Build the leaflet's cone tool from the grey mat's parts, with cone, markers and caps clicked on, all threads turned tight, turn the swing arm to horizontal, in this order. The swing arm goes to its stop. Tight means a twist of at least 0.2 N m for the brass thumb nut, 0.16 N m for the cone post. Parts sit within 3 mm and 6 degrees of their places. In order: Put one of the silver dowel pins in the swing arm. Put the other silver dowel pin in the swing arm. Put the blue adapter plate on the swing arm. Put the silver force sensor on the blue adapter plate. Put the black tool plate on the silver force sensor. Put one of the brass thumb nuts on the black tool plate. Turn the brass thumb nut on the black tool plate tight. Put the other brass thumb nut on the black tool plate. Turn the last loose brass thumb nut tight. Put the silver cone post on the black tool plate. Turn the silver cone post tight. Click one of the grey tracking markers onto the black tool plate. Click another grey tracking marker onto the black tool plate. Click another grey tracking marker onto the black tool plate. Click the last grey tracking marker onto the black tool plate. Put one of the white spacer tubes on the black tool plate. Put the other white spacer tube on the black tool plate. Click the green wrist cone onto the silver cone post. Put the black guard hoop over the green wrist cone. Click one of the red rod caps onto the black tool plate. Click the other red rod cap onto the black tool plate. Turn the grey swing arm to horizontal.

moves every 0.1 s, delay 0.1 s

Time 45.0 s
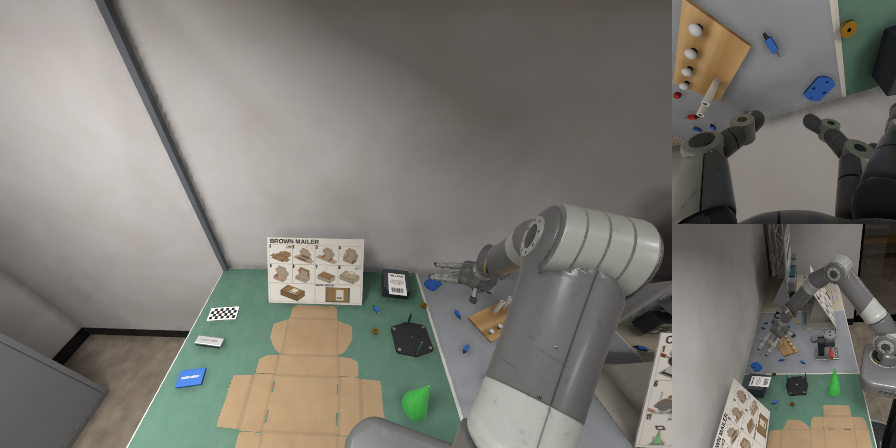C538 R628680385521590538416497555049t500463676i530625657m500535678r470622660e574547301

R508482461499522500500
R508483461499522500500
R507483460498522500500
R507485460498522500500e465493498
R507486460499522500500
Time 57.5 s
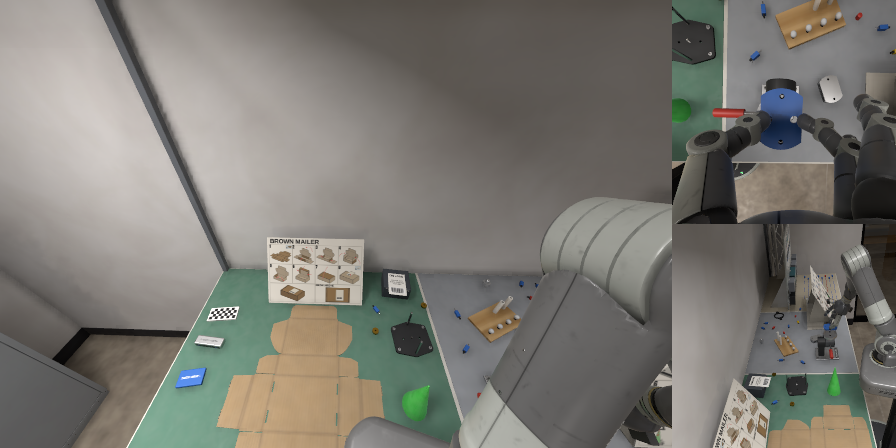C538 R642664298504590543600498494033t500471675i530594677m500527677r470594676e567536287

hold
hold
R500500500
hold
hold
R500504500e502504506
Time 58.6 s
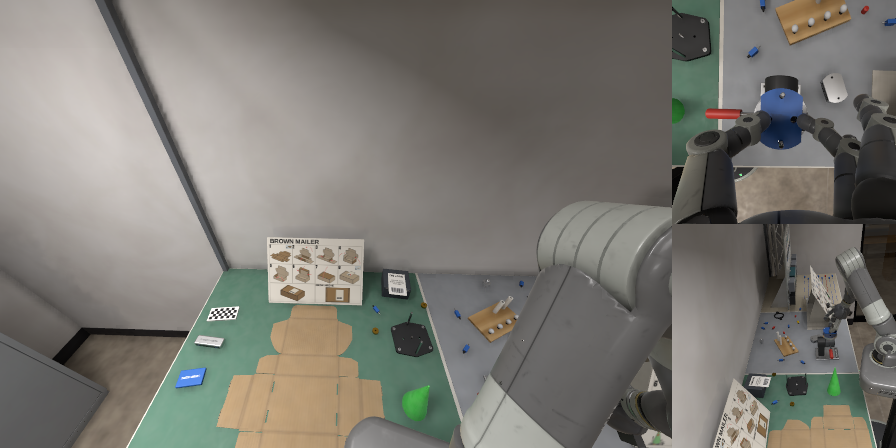C538 R642671298504590543600498494033t500471675i530594677m500527677r470594676e571539291

R500511499
R500508499
R499504500
R500502500
hold
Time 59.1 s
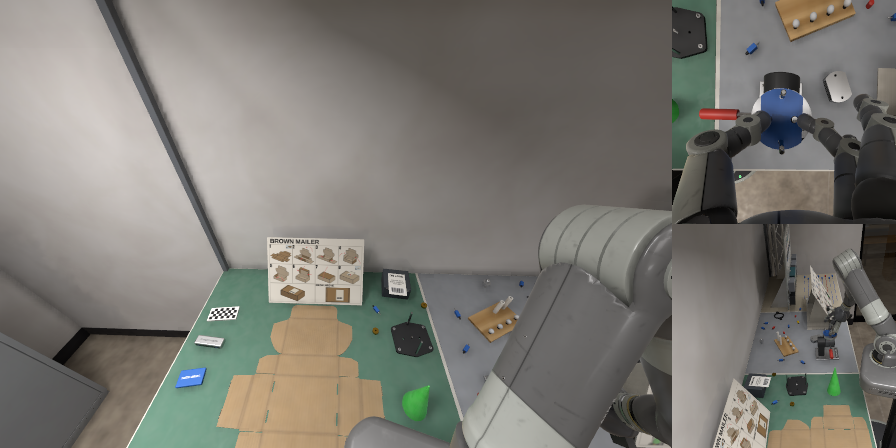C538 R642675298504590543600498494033t500471675i530594677m500527677r470594676e575542293

R500502500
hold
Rt500522492i500501499m500465484r500501499
Rt500513496i500511494m500477491r500511495
Rt500499500i500523486m500497498r500517491
Rt500491501i500522486m500508500r500522487
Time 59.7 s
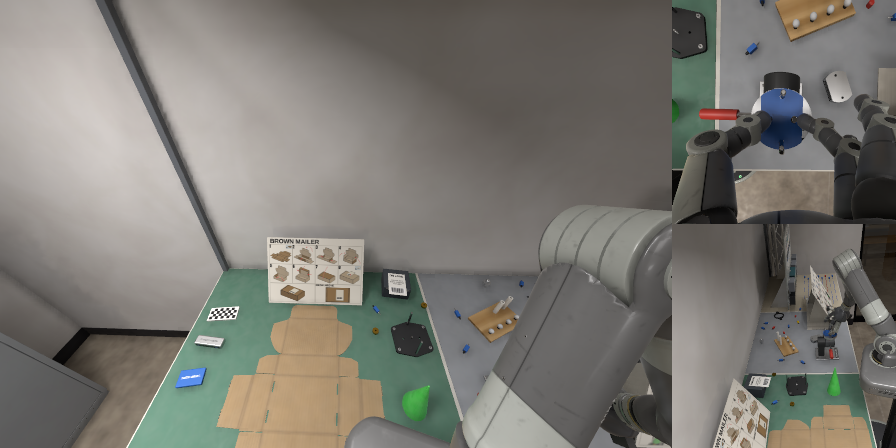C538 R642675298504590543600498494033t500471675i530596676m500528677r470597675e575542293

Rt500489501i500516489m500510501r500516489
Rt500488501i500511492m500511501r500513490
Rt500491501m500505501r500509492
Rt500494501i500505496m500501500r500506495
R500496500t500493500m500505500
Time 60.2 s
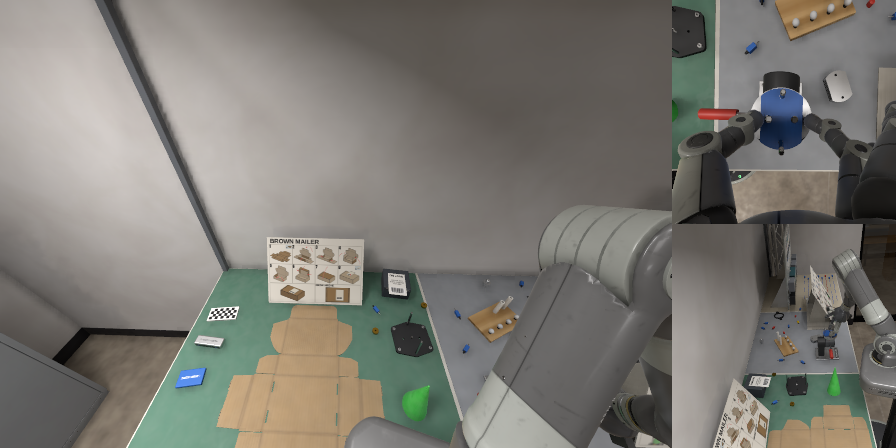C538 R642676297504590543600498494054t500460676i530623659m500537678r470622660e575542294

R500486501499499500500t500493500m500508500
R502476502497497500500t500495500
R508470502494495500500
R516470504492492500500e488498504
R527477508490490500500
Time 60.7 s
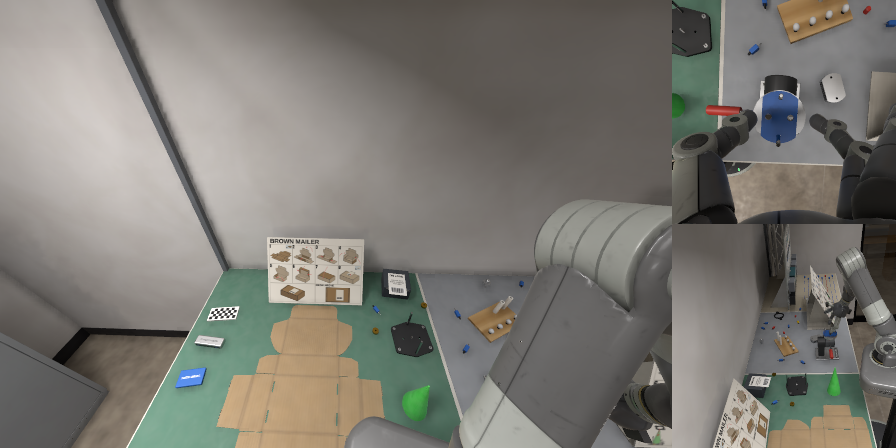C538 R644666298503592539600497498069t500453676i530625657m500545678r470625657e569538291

R535488511489488499500
R538502516489488499500
R537515520489489498500
R533528524490491497500
R529539526491493497500
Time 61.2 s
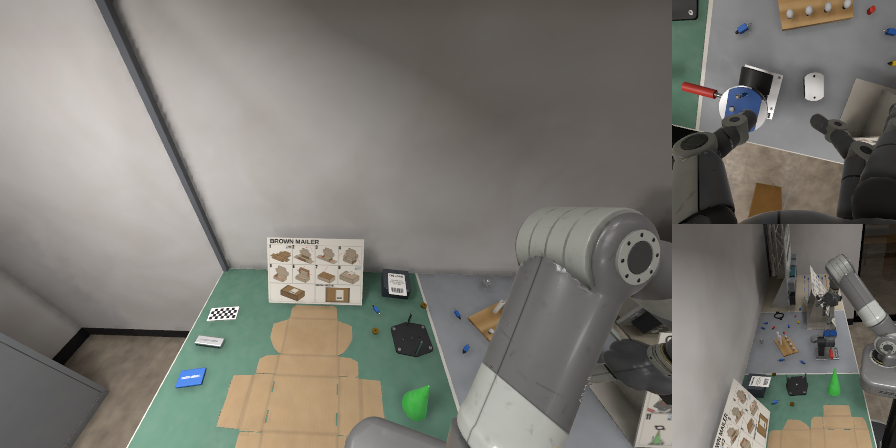C538 R659662303498598522598498518069t500453676i530625657m500545678r470625657e576549303

R526546523493495497500e520544531
R525549518494496497500
R524550514495498497500
R522548509496499497500
R517544506497499497500
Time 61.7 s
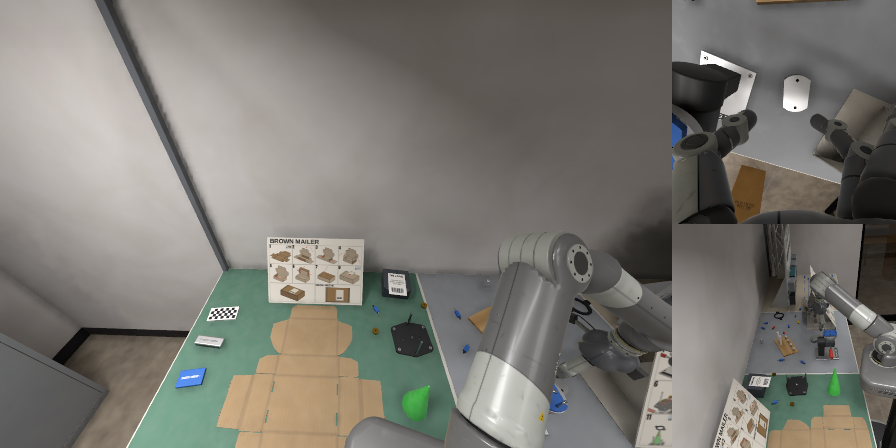C538 R676688315500600504596499529069t500453676i530625657m500545678r470625657e589573317

R511538504498500497500
R506530502e506522507
R503522500e504516505
R501511500
hold
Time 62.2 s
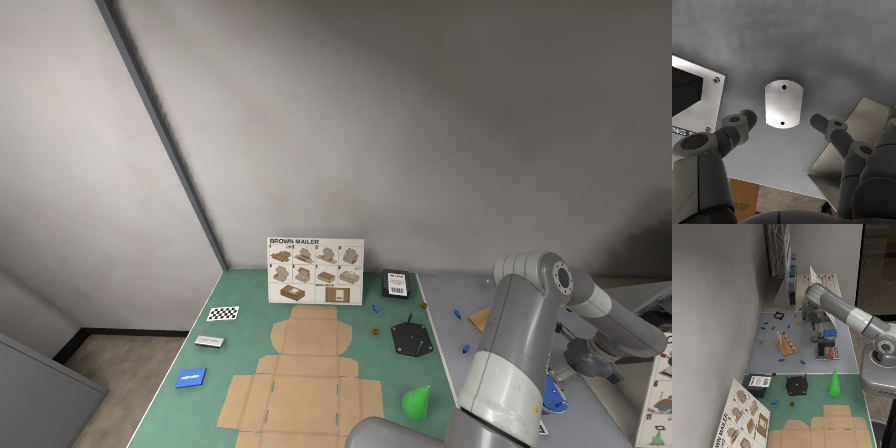C538 R682707317502600501595498530069t500453676i530625657m500545678r470625657e596588321

hold
hold
R500507500
R499515500
R499518500
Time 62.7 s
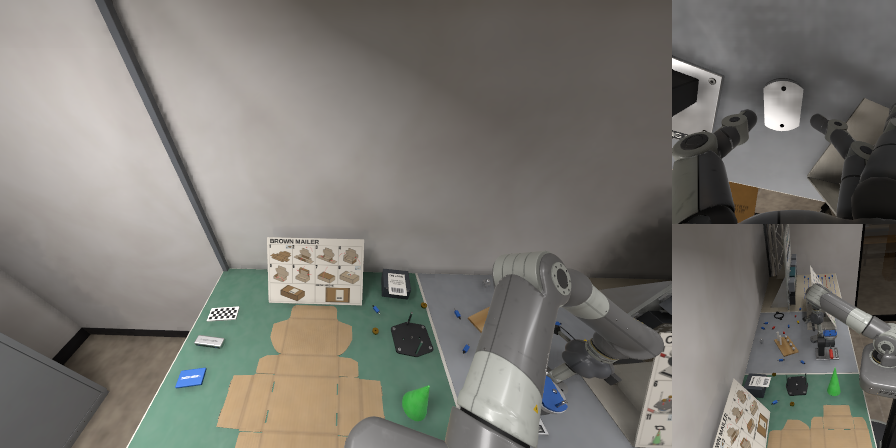C538 R682709317502600501595497530069t500453676i530625657m500545678r470625657e596589322

R500517500
R500514500
R500511500
hold
hold
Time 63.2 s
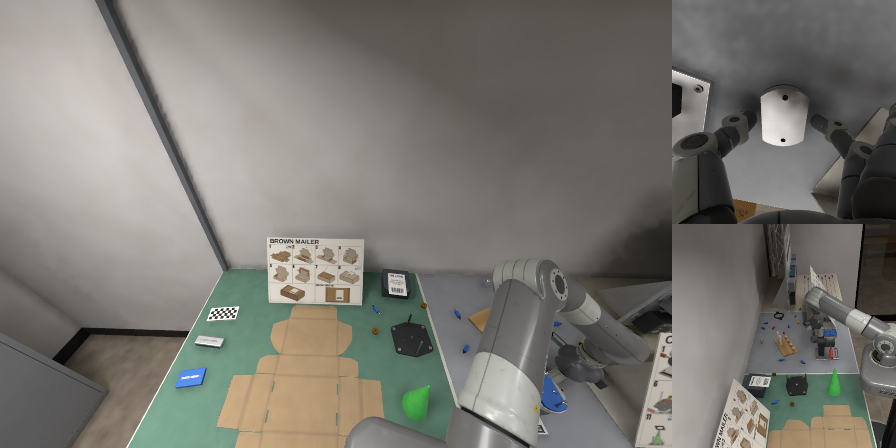C538 R682718317502600501595498530069t500453676i530625657m500545678r470625657e598594322

hold
Rt500504500m500496500
R500500500t500505500m500495500
Rt500505500m500495500
Rt500505500m500495500
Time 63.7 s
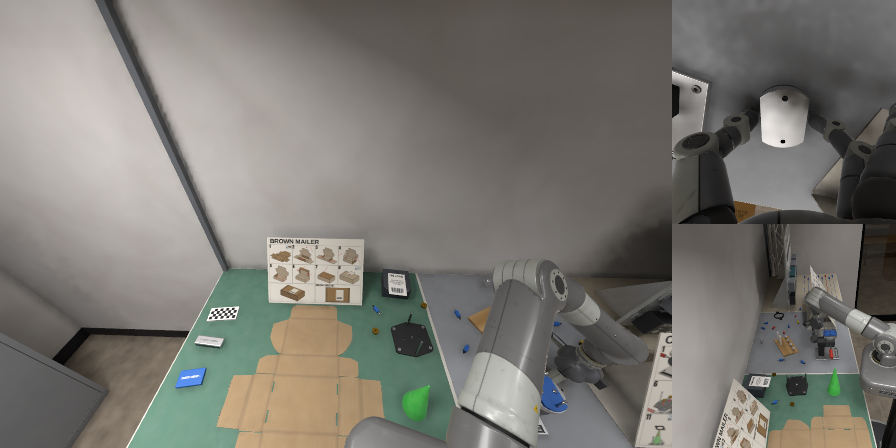C538 R682718317503600501595497530063t500455676i530625657m500542678r470625657e598594322

Rt500505500m500495500
Rt500505500m500495500
Rt500505500m500499500
Rt500504499i500499501m500493499
Rt500512497i500495504m500481495r500496503
R500500500t500520494i500493506m500469490r500492506
Rt500522494i500493506m500467489r500492507
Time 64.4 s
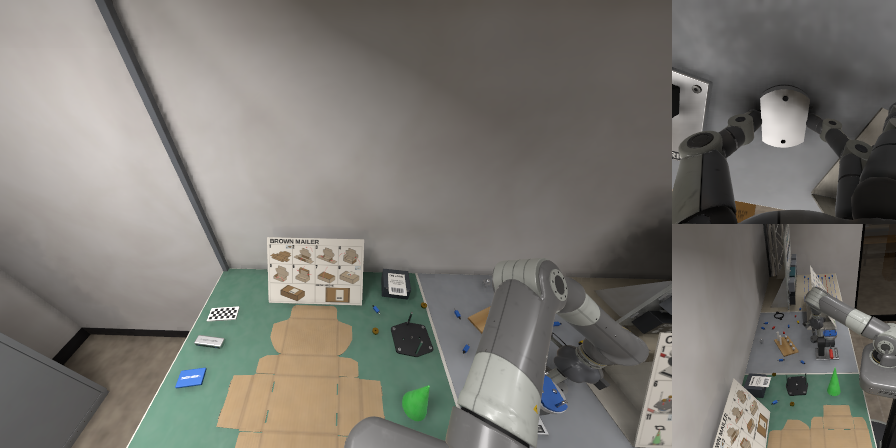C538 R682718317503600501595497530054t500461676i530624658m500537678r470624658e598594322

Rt500522494i500492506m500466489r500492506
Ri500492506r500492506
Ri500492506r500492506
Ri500492505r500492505
Ri500492505r500492505
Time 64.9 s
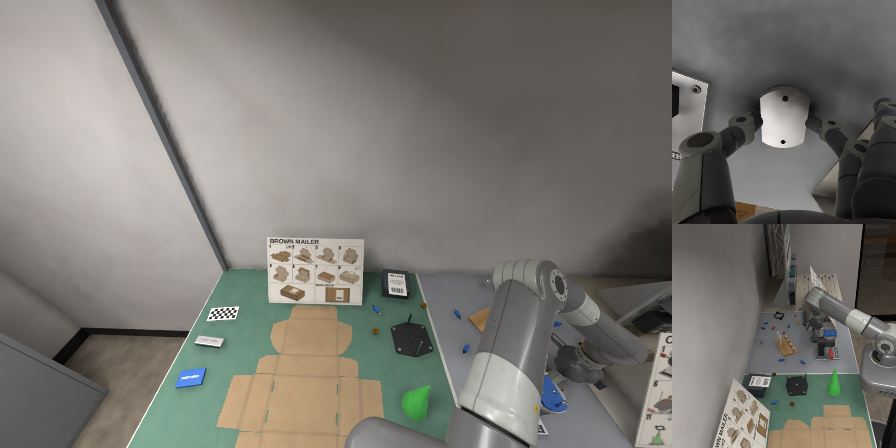C538 R682718317503600501595497530052t500462676i530612667m500536678r470612667e598594322

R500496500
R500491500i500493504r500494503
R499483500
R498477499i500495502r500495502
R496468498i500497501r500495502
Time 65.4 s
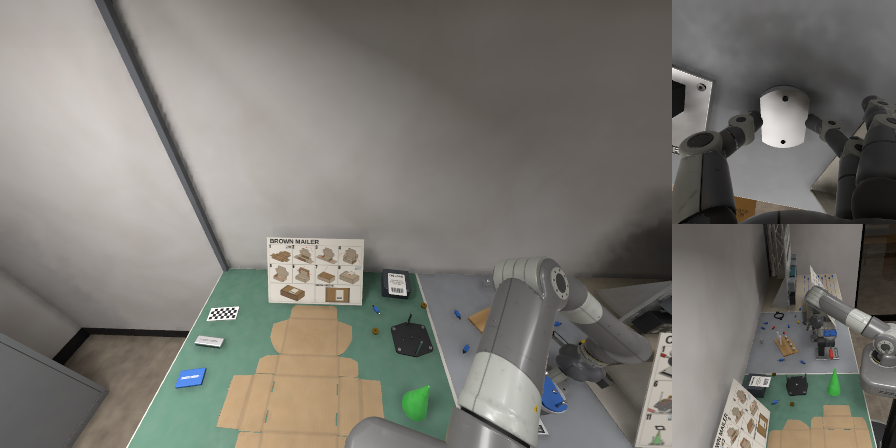C538 R682715317503600501595497530052t500462676i530602673m500536678r470602673e597592322

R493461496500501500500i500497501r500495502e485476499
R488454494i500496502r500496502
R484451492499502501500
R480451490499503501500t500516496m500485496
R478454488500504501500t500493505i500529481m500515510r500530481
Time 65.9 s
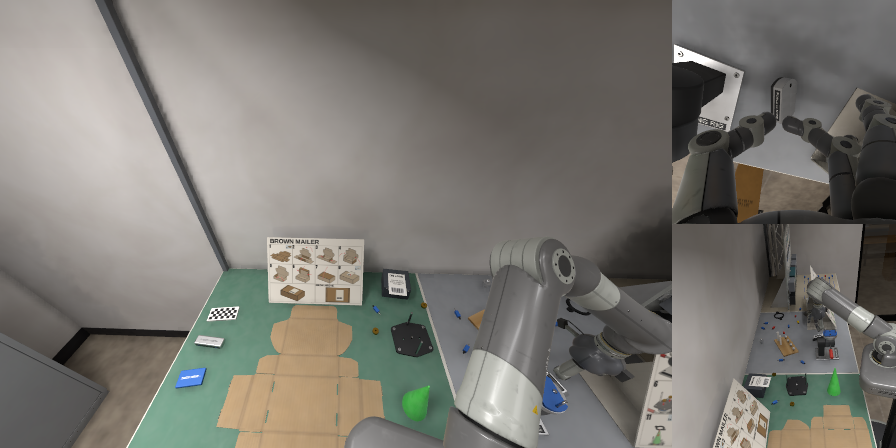C538 R677692315503600501596496528003t500480671i530596676m500506668r470595676e588576320

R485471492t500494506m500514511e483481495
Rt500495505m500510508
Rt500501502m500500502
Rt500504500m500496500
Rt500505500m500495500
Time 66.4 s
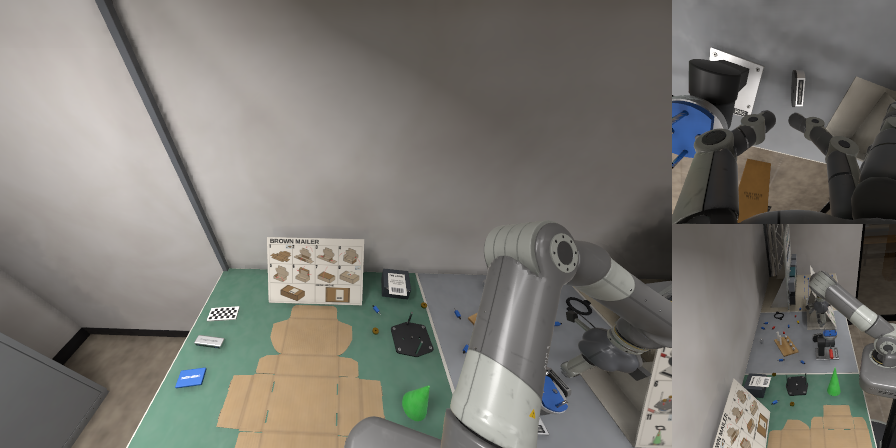C538 R671679311503600501597497525015t500477676i530624658m500515678r470624658e580567317

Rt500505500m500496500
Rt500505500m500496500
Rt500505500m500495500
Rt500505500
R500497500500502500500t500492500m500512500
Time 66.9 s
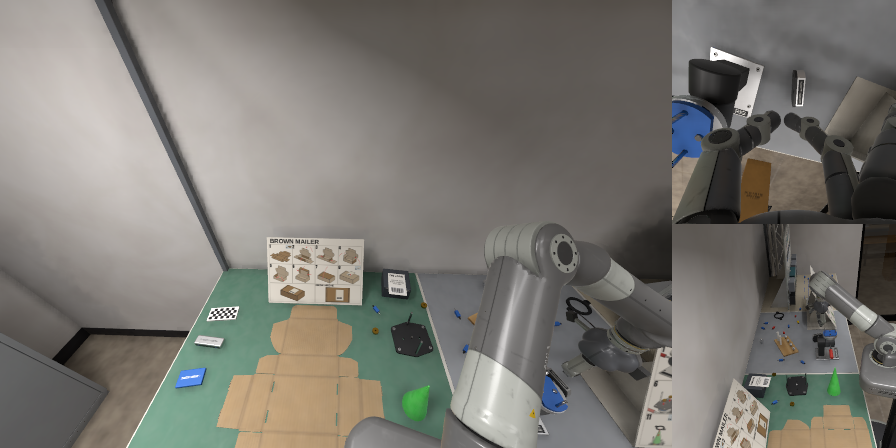C538 R671679311502600501597497525002t500484676i530624657m500509678r470624657e580567318

R500493500500504500500t500483500m500522500
R500491499499507500500t500475500m500529500
R499493499499511500500t500472500m500529500
R499496499498515499500t500470500m500529500
R499497499498517499500t500473500m500525500
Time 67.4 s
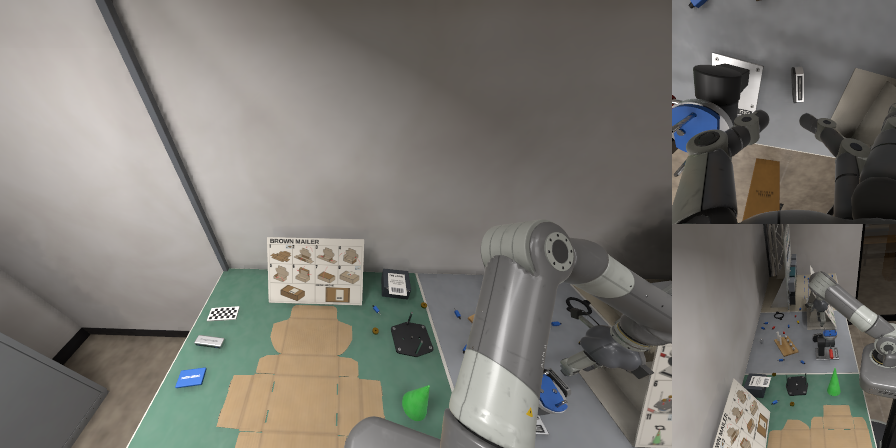C538 R671676311503600500599497514047t500464676i530624657m500535678r470624657e579567319

R498498500498518500500m500517500
R498499500498519500500t500489499
R498501500497519500500e496516512
R498502502497519501500
R500503502498519501500
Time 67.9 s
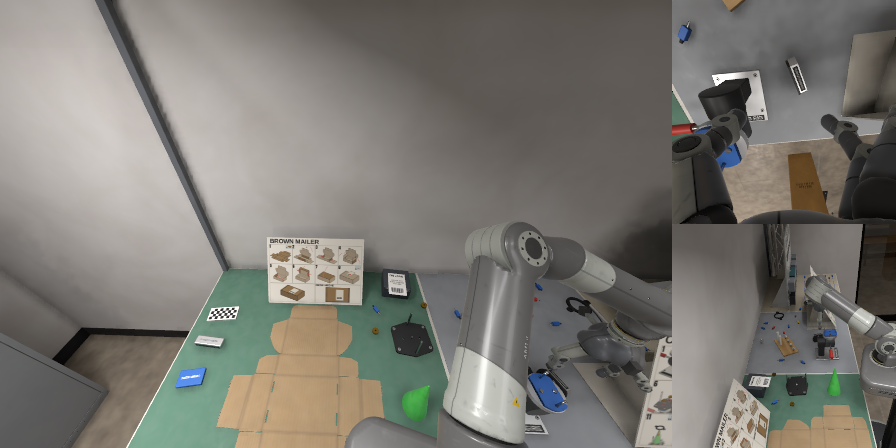C538 R670675311502600495598496478099t500438676i530624657m500560678r470624657e576573324

R502505501498519501500
R504507502498519501500
R506510503498519501500
R508511503498518501500e511524507
R509513502498518501500
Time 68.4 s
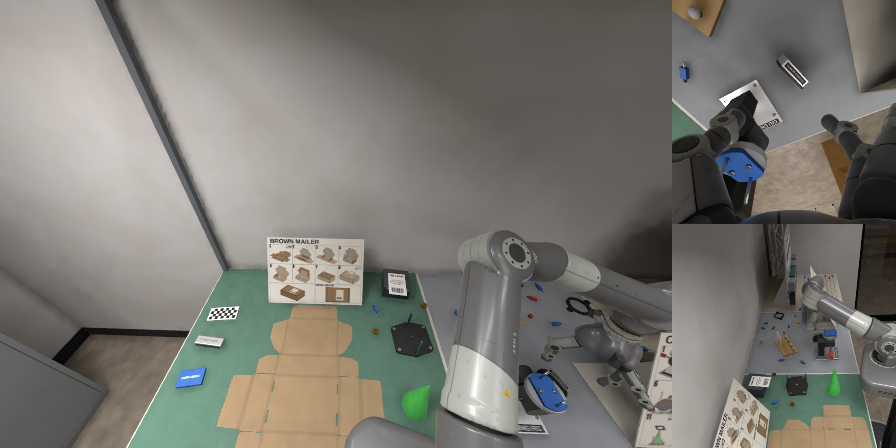C538 R671679312498599490583496444100t500437676i530624657m500560678r470625657e578582328

R510515503498518502500
R512517503498518502500
R513519503499518501500
R513520504499517501500
R512521504499516502500
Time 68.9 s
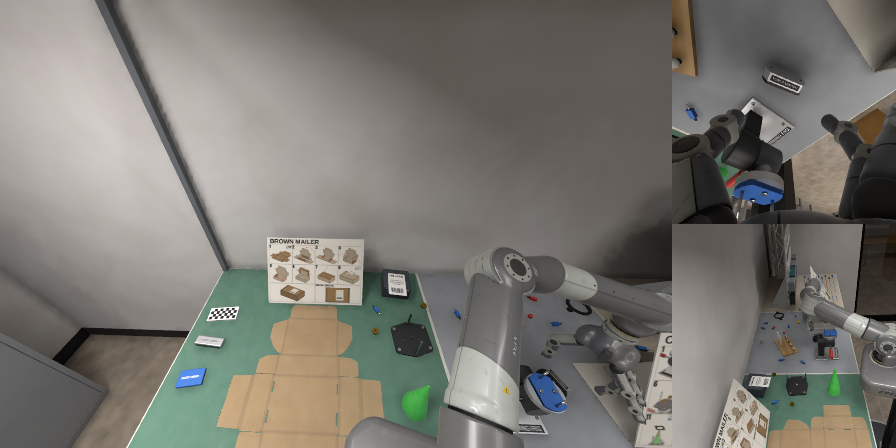C538 R677688314490599488558496419100t500437676i530624657m500560678r470625657e588596329

R511523503499516502500
R510523503500514501500
R507522502500511501500
R504520501500508500500e508519498
R501517501501505500500
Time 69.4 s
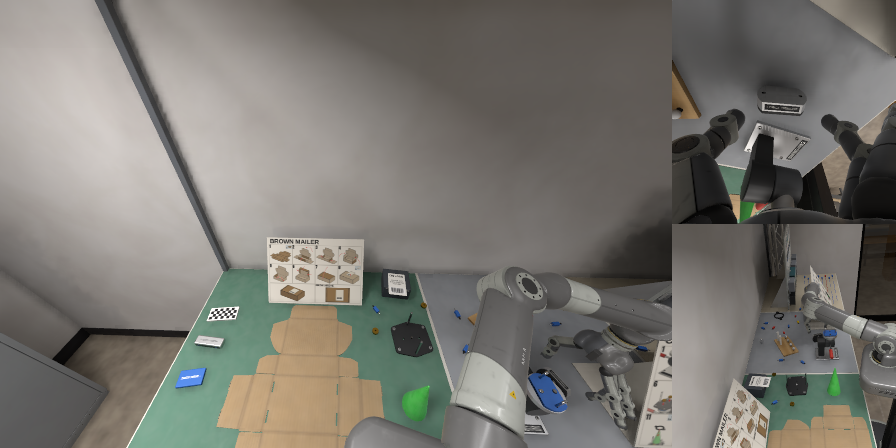C538 R682699315484598489535495406100t500437676i530624657m500560678r470625657e598609326

R500511500
hold
R500501500
hold
hold
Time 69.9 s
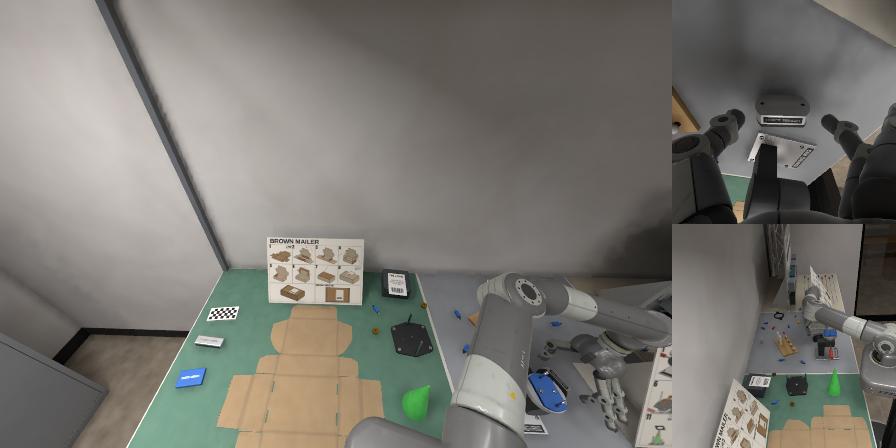C538 R683705316483598491529496404100t500437676i530624657m500560678r470625657e599613325

R498507500
R497515499
R496518499
R496517499
R497514499
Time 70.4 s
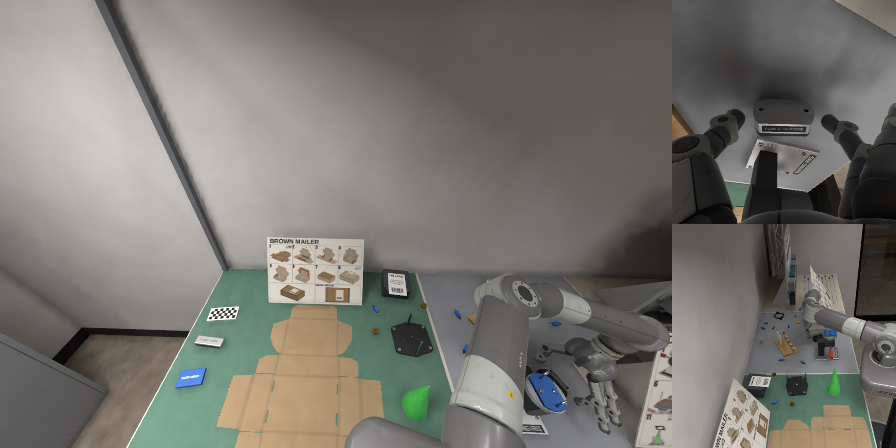C538 R681711315483598491529496404100t500437676i530624657m500560678r470625657e599615326

R498511499
R499506499
hold
hold
Rt500511500m500492500
Rt500514500m500489500
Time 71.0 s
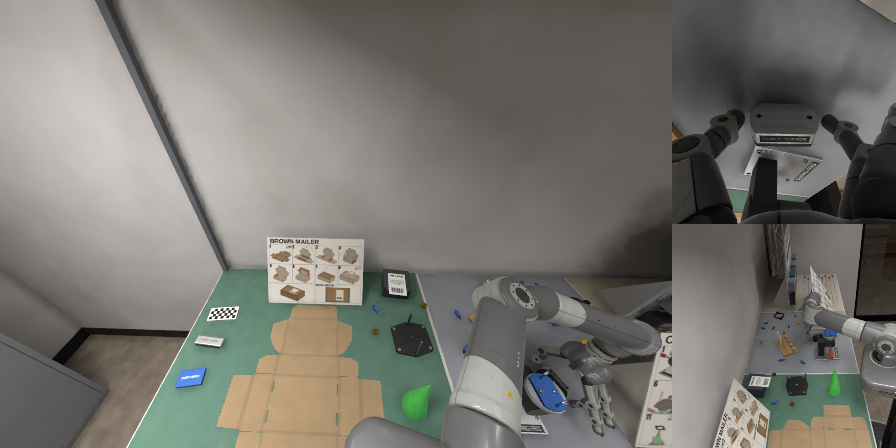C538 R681715315483598491529496404100t500437676i530624657m500560678r470625657e599618326

Rm500489500
Rt500499500m500498500r500499500
Rt500506500i500497502m500486499r500496503
Rt500515499i500494505m500473496r500493506
Rt500520498i500493506m500468494r500492506
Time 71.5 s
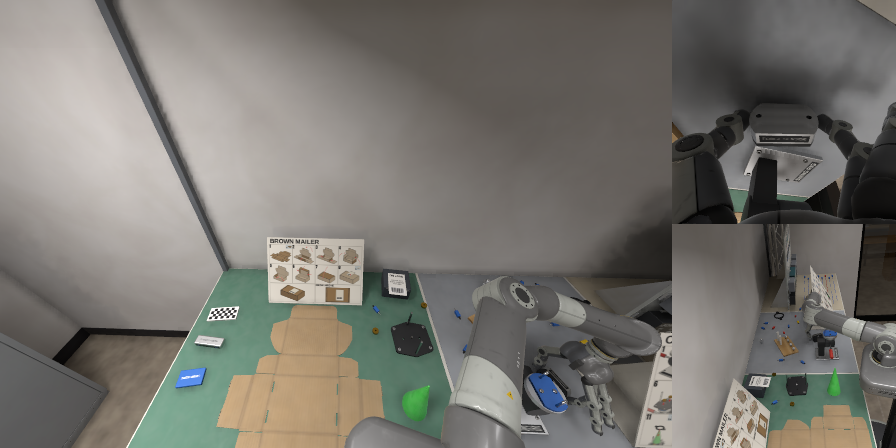C538 R681715315483598491529496404082t500446676i530623659m500551678r470622659e598618326

Ri500492506m500471494r500492506
Rt500525496i500492506m500466493r500492506
Ri500492506r500492505
Ri500492505r500492505
Rt500523497i500492505m500467493r500492505
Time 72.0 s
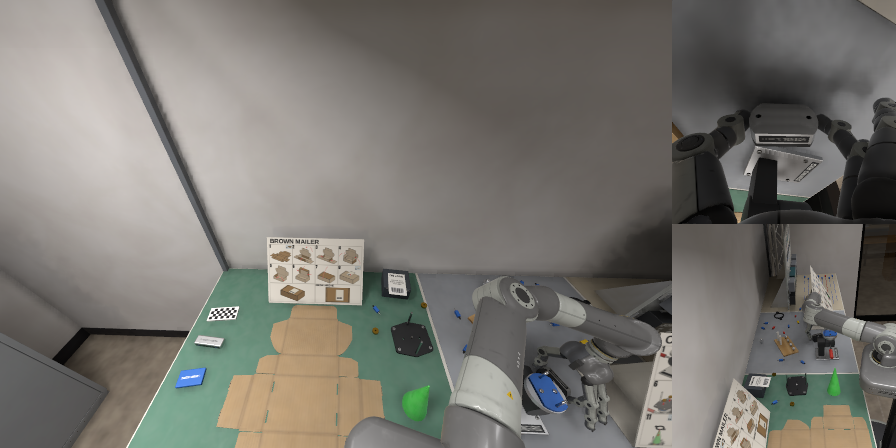C538 R681715315483598491529496404079t500447676i530612667m500550678r470610668e599618326

Rt500522497i500492505m500468494r500492505
Rt500521497i500492505m500469494r500492505
Ri500493504r500491504e503489497
Ri500496502r500494503e507477493
Rr500495502e510476491
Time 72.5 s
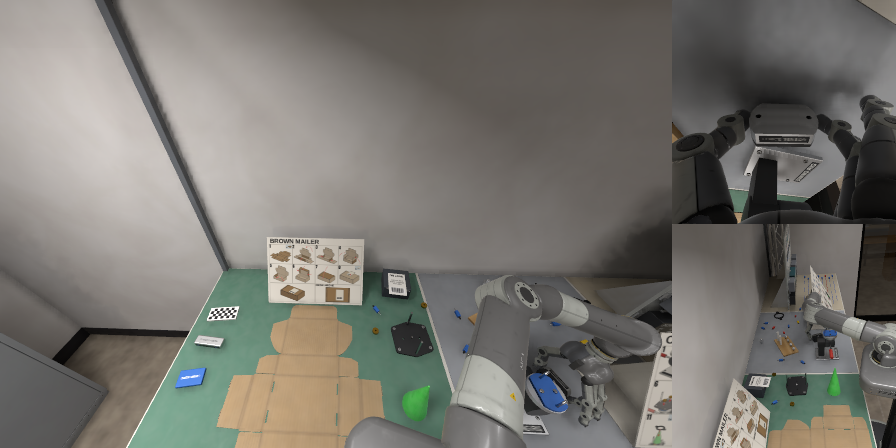C538 R681715315483598491529496404079t500447676i530600675m500550678r470597675e599615326

R500499500499500500500i500499500m500470494e508479491
Re509480490
Ri500498501e509480489
Ri500497501e509481488
Rt500521497m500468494e509483488
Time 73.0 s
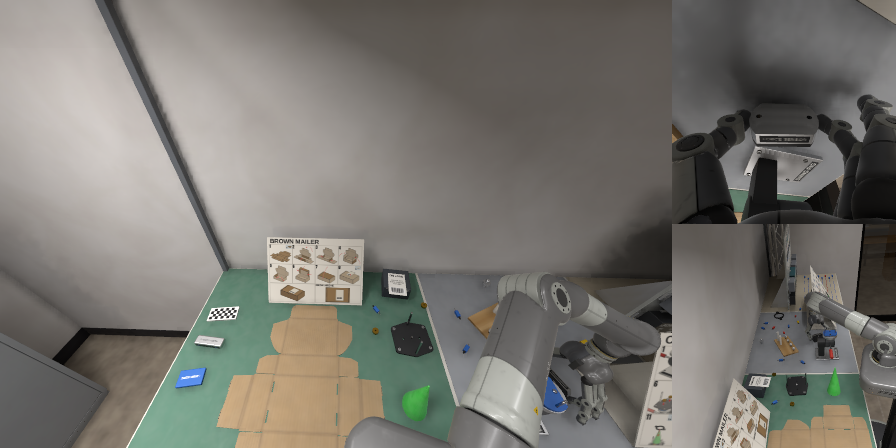C538 R681715315483598490529495404079t500448676i530598675m500550678r470594676e604604320

R500496500t500523497m500465493e506485490
R500493501i500499500m500464493e503488493
R500490502501501498500
R501487503501502496500
R501488507502504492500
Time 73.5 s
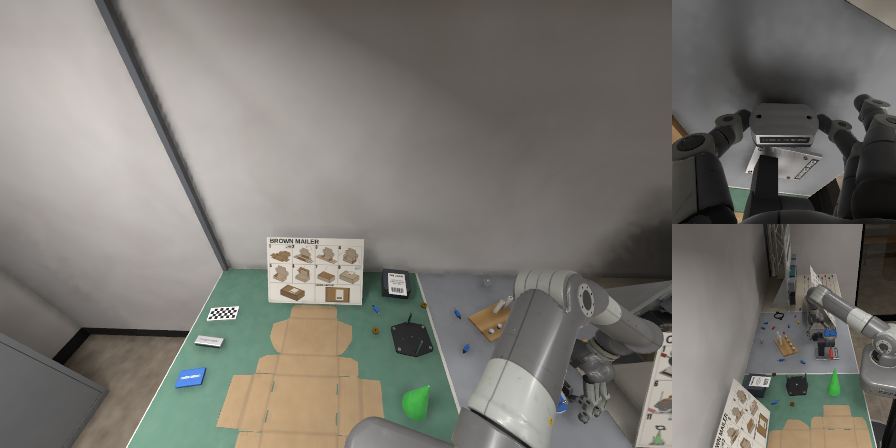C538 R681712315485598491528496404079t500448676i530594676m500550678r470594676e606596316

R502492512503506488500
R503496516503508484500
R504498519504509481500
R504499520503510478500
R504499521502511477500
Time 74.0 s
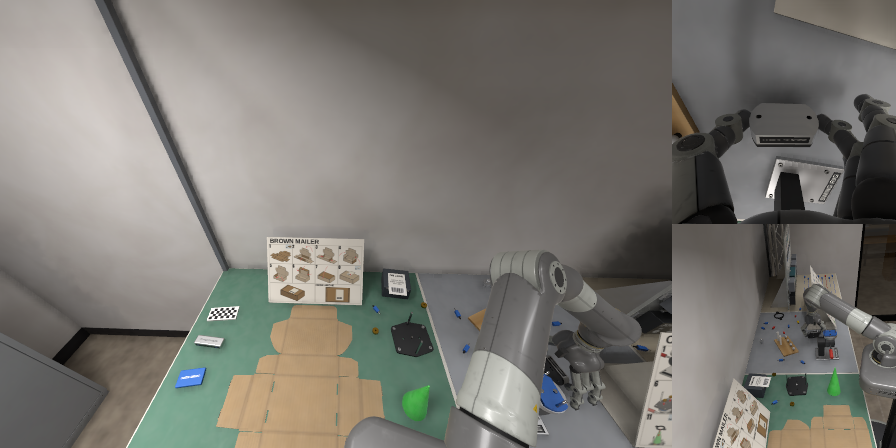C538 R684710323512599497513496401079t500448676i530594676m500550678r470594676e594588322

R504500522501511476500
R504500522500511476500
R505500522499511476500
R505500523499511476500
R504500522498510477500e449560522
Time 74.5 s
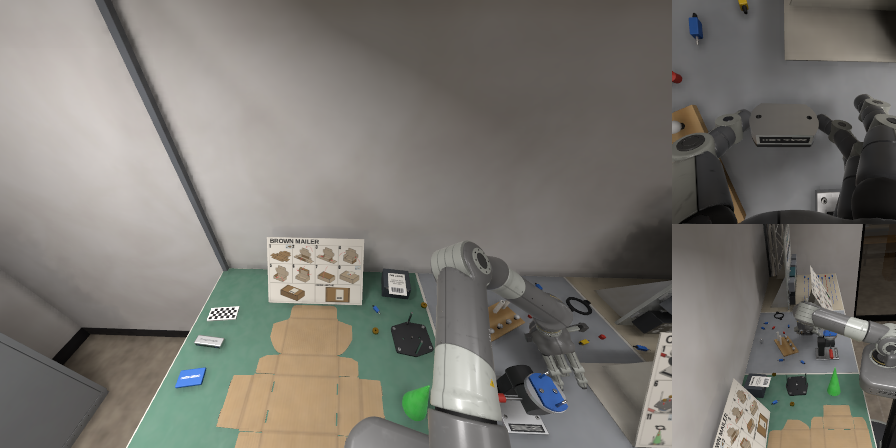C538 R687710335552585491489496401079t500448676i530594676m500550678r470594676e570597336

R504500520497508479500e455562513
R504501517497507483500
R503502514497506486500
R502505510498503490500
R501514504499502494500
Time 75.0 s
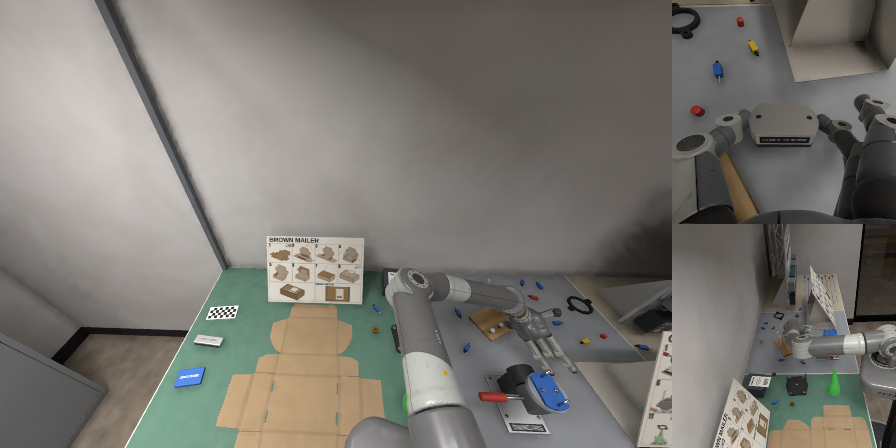C538 R690708344573564478474497403079t500448676i530594676m500550678r470594676e548629343

R501515501
R500513501
R500508500
R500503499
hold
